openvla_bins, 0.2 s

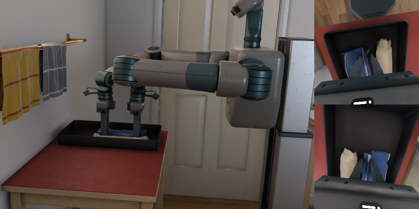R -243 137 1642, -4 97 23, 9 -23 97, 31. L -94 145 1629, -4 97 23, -9 22 -97, 31. Base. Camera 539, 3 -97 -23

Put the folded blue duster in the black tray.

128 117 128 128 128 128 51 128 117 128 128 128 128 51 128 128 128
